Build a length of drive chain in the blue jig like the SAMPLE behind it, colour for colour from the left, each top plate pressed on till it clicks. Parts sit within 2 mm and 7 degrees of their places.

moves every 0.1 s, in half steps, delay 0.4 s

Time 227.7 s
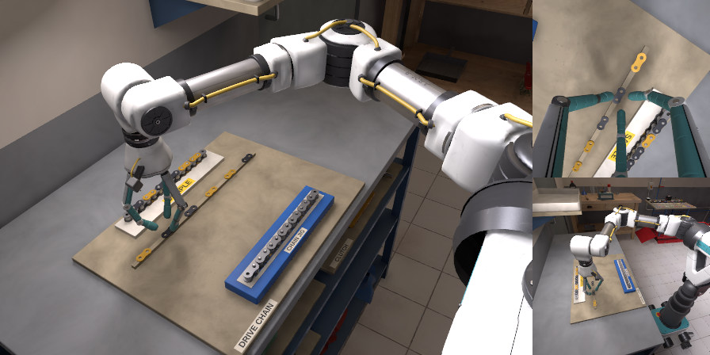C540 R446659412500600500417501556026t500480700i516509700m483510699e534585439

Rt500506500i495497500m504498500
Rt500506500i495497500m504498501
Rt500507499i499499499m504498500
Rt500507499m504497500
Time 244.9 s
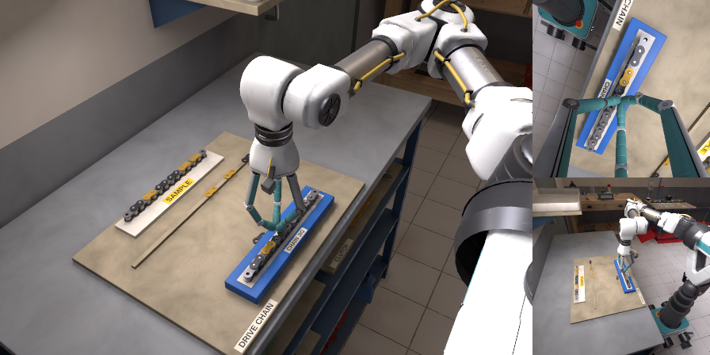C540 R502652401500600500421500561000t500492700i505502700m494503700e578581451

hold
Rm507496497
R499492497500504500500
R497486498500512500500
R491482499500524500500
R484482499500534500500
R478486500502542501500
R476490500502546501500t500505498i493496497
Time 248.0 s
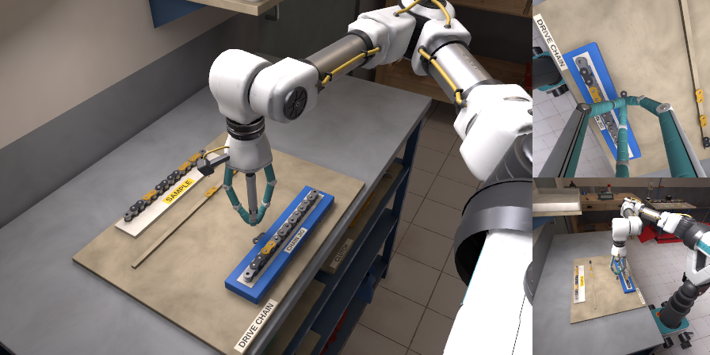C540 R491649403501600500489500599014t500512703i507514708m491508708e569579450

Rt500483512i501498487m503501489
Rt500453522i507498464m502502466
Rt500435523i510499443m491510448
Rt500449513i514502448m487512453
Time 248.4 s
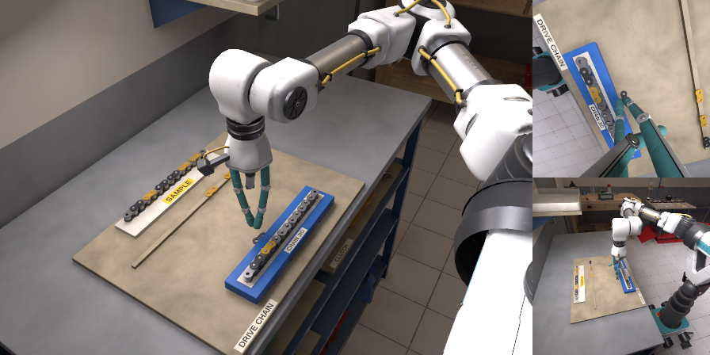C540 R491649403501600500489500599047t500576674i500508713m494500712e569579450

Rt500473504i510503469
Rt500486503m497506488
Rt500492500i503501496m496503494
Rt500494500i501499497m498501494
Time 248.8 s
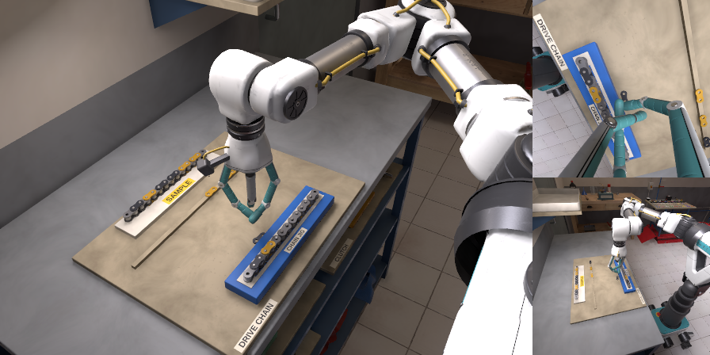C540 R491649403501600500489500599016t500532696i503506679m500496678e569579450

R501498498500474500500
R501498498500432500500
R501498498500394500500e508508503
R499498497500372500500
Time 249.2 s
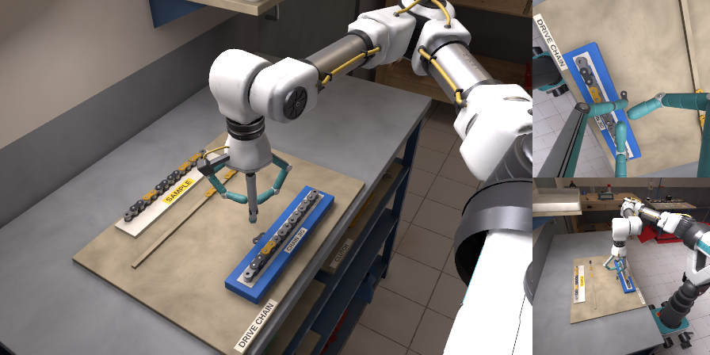C540 R491649403501600500489500599011t500506699i513509648m487507651e569579450

R499498497500364500500
R499496497500360500500
R501498496500360500500e508508503
R501498496500360500500
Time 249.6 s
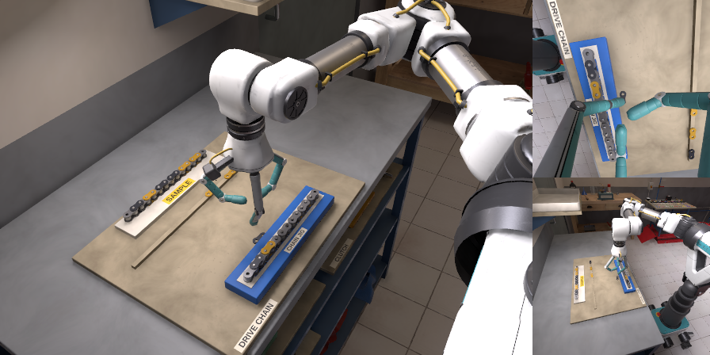C540 R491650403500600500462500592008t500500700i514508646m486507646e569579450

R502498497500360500500
R501498498500358500500
R501498498500358500500e504508501
R499498497500358500500
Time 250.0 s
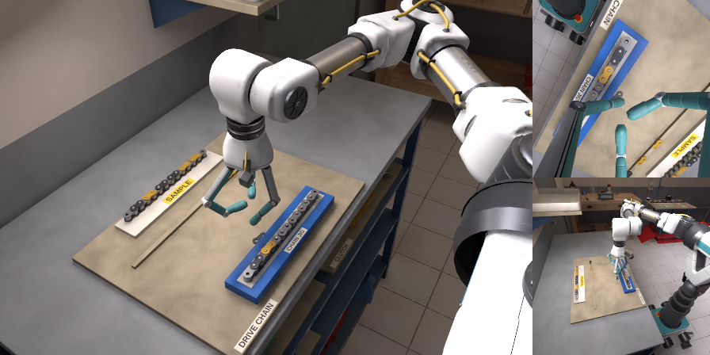C540 R491649403500600500409500542008t500500700i514508646m486507646e569581450

R499498497500360500500
R499498497500360500500
R499498497500360500500e506506502
R499496497500360500500
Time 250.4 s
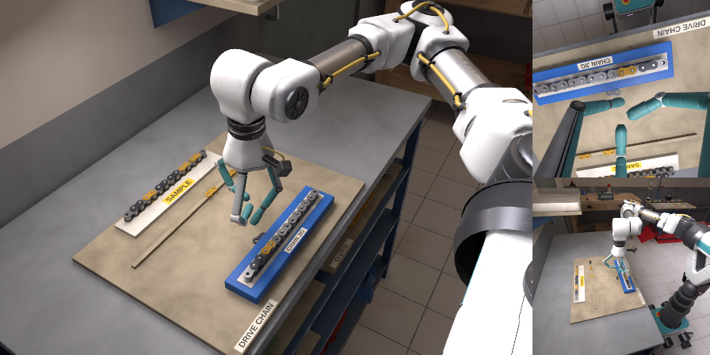C540 R491650403500600500406500466008t500500700i514508646m486507646e569582450

R498504499498386499500
R493520503495426494500
R493538503494464491500
R496552502
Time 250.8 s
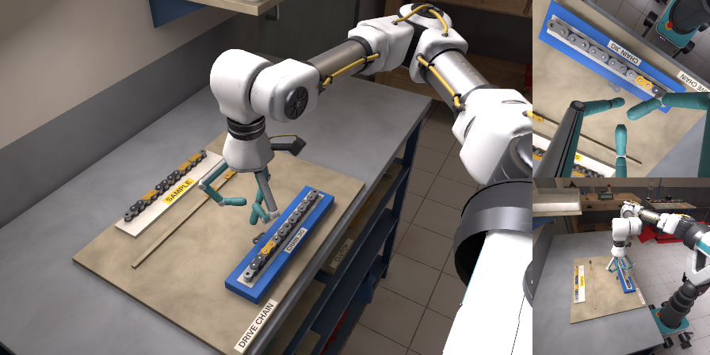C540 R491650403500600500456500410008t500500700i514508646m486507646e569584450

R500556500
R504554498
R504546498
R501536498
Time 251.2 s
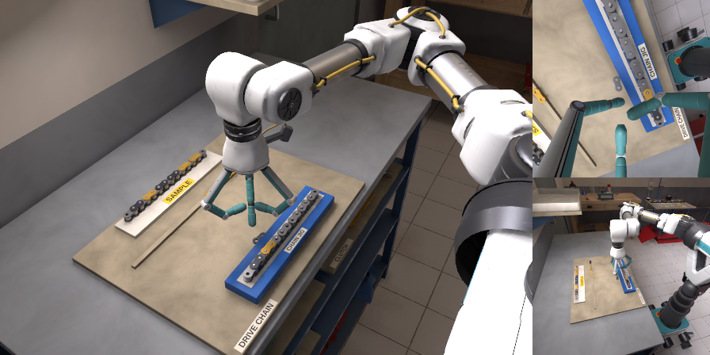C540 R490652403503600498504498400008t500500700i514508646m486507646e567585450

R501524498
R504516498
R506508499
R508506498
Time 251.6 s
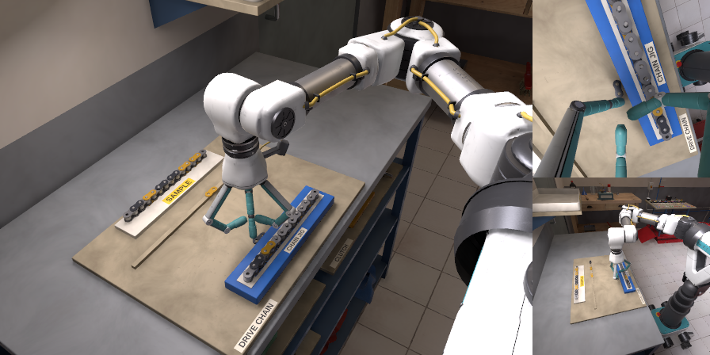C540 R491661403505600497505497400008t500500700i514508646m486507646e567590450

R509506501
R509506501498500499500t500498501
R507504505t500496502
R503504507t500495502
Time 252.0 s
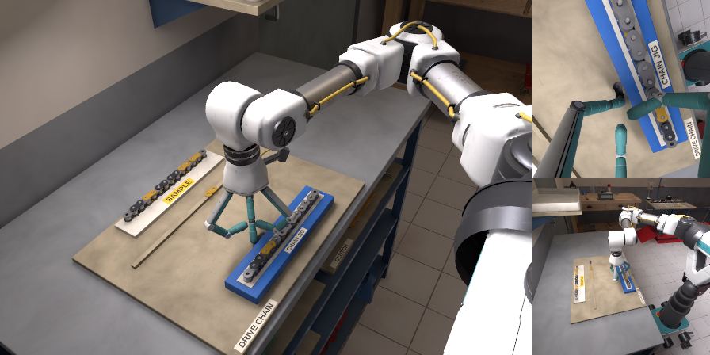C540 R491664404504600497505497400009t500501699i514508646m486507646e567591451

R502504508t500494503
R499504512t500492503
R498502513t500491504
R498502513t500490504
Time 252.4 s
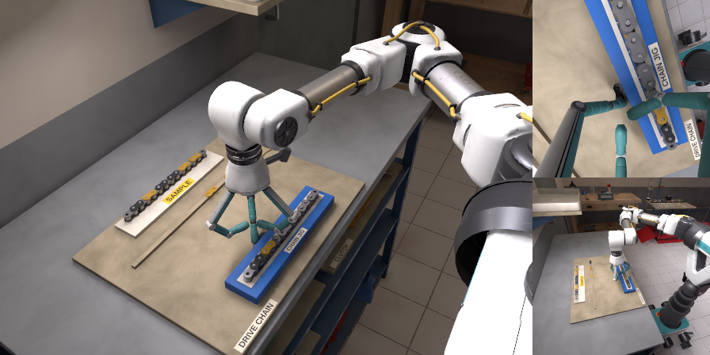C540 R491664404504600497505496400010t500504698i514508646m486507646e569592451

R498502511t500488505
Rt500488505
R501498503t500487505
R501494498t500486505
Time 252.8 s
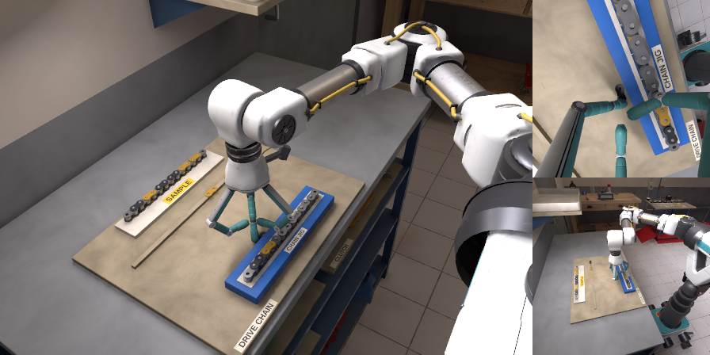C540 R491664405504600496505496400011t500505697i514508646m486507646e569592451

R503488495t500486505
R503482492e502486501
R503482492
hold
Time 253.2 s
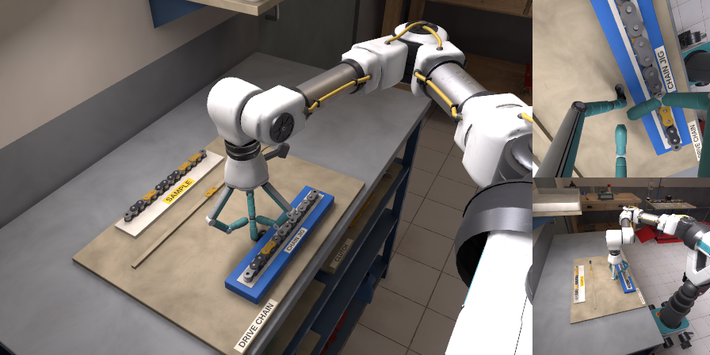C540 R491664407504600496505496400010t500504699i514508646m486507646e569592451

Rt500507497
Rt500509497
Rt500509497
hold
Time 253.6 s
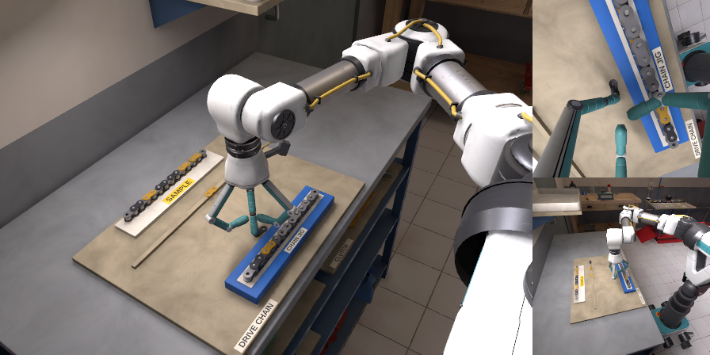C540 R491662406504600496505496400014t500490703i514508646m486507646e569590451

hold
R502496497500492500500
R504496498500478500500
R507496500500464500500
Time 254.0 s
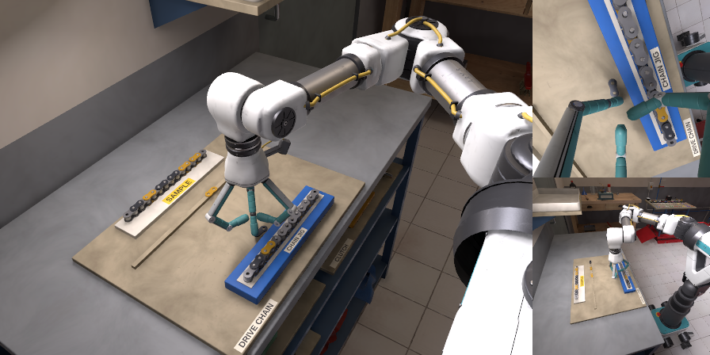C540 R491662406505600496505496400009t500498700i514508646m486507646e569589451

R512498504499454502500
R515498506499450502500
R517500507499448502500
R517500507499448502500
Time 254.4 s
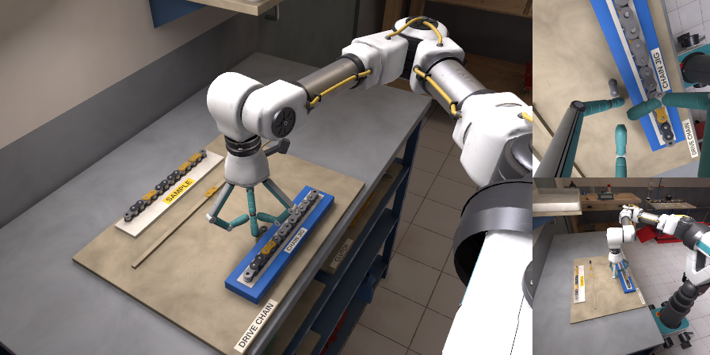C540 R491661406505600497509496400008t500500700i514508646m486507646e569589451

R515502506499448502500
R514504505499450502500
R511508502497452501500
R509510501497462501500e516502501
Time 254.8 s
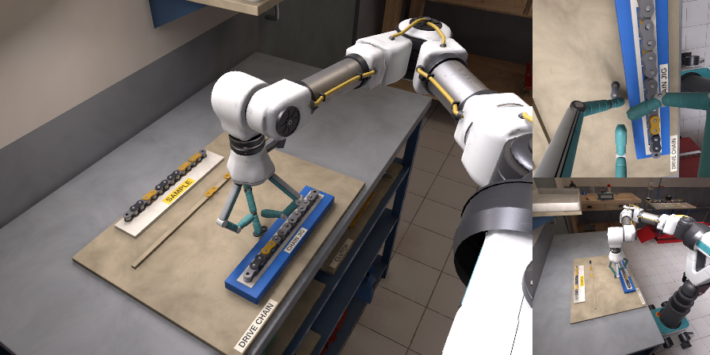C540 R493661407505600497534496406008t500500700i514508646m486507646e571590451

R506510499499476502500
R503510499
R499508497
R497506501
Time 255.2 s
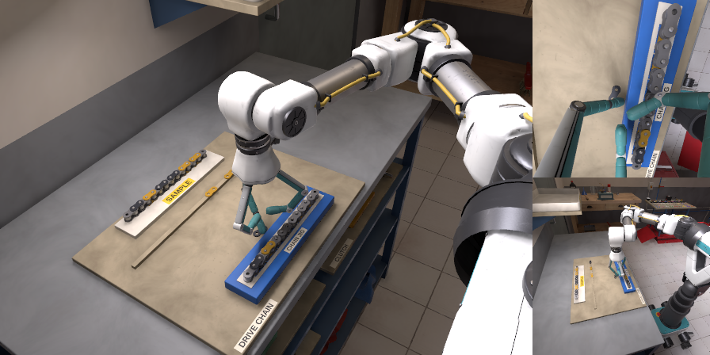C540 R496662408505600497559495419008t500500700i514508646m486507646e574591451

R496502502
R495502504
R491500506
R490500508t500497501
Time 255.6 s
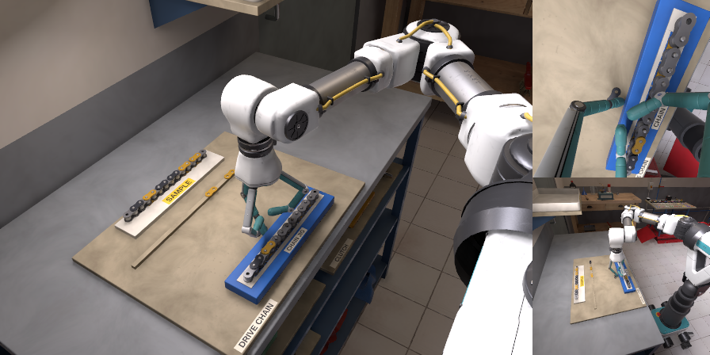C540 R496664409504600497567495426008t500500700i514508646m486507646e575591451

R489498509t500495501
R490498510t500495502
R492498509t500494502
hold
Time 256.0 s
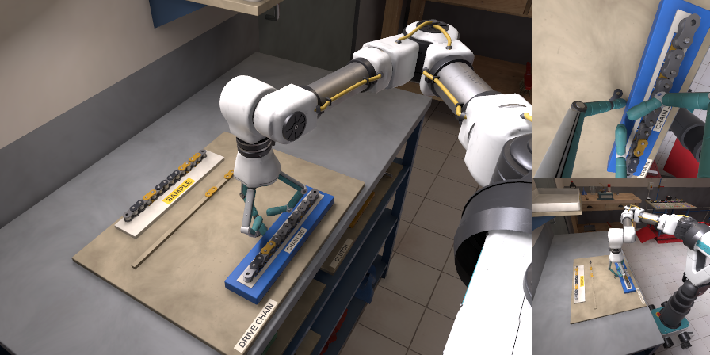C540 R495665409504600497567495426010t500503699i514508646m486507646e575591451

hold
R498496499t500495502
R502490497
R503474495
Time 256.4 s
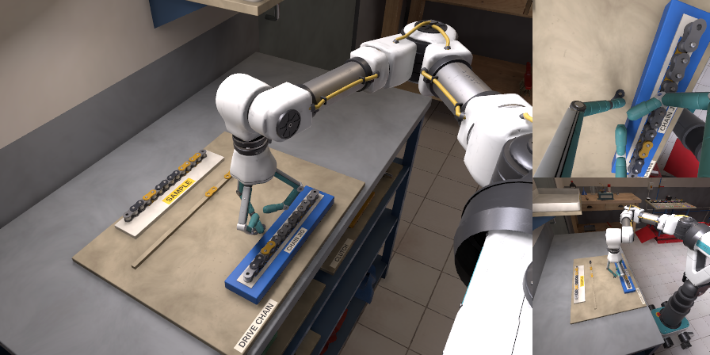C540 R494665411504600497567495426009t500502699i514508646m486507646e574591451

R503458495
R501442496t500502499
R498430499t500503499
R496430502t500503499
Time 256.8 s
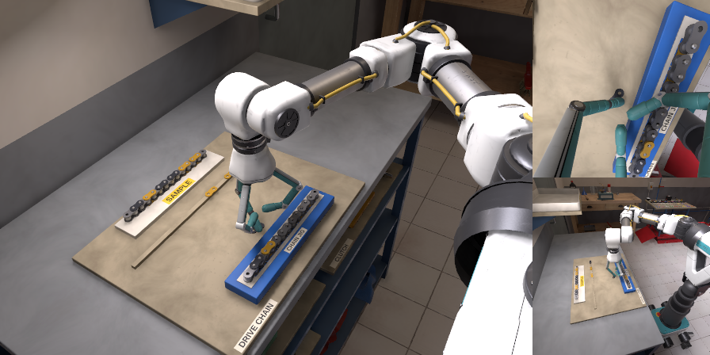C540 R493664411504600497567495426009t500498700i514508646m486507646e574591451

R495438504
R496456502
Rt500501500
hold
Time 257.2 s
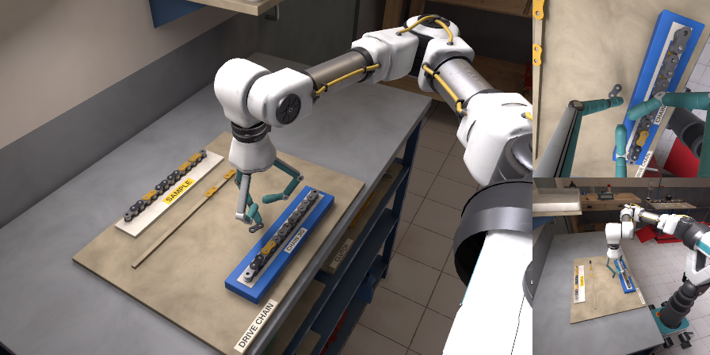C540 R494657411504600497567495426009t500498700i514508646m486507646e574588451

hold
R499496497
hold
hold
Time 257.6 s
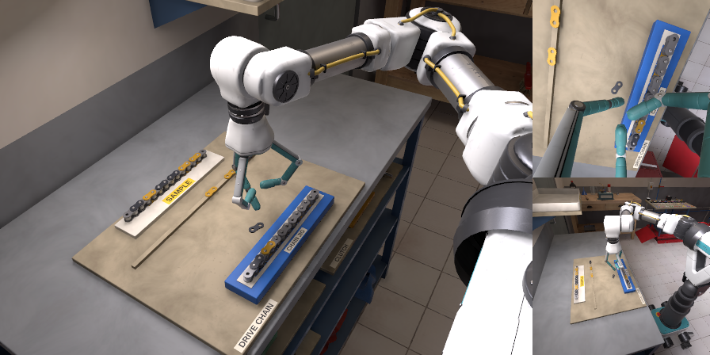C540 R493649412504600497567495426008t500500700i514508646m486507646e573585451

hold
Rt500499500i501501502m499501501
Rt500483505i507504518m493504517
Rt500460509i527516543m473516543
Rt500434505i554531549m446531549
Rt500423494i554532533m445532533
Rt500450493i535520512m465520512
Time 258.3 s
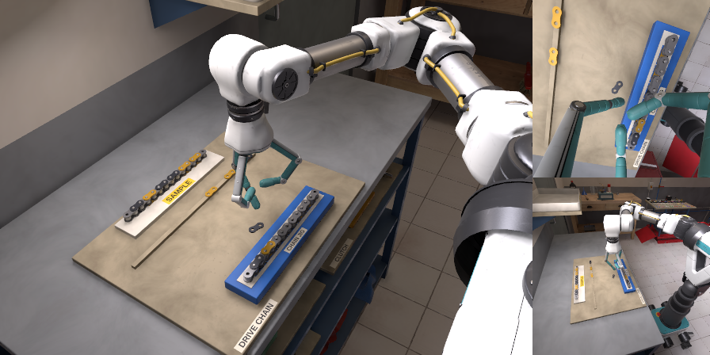C540 R493649412504600497567495426009t500499700i514508647m486508647e573585451

Rt500472493
Ri508505500m492505500
Rm494504499
Rt500502500i498499499m502499499
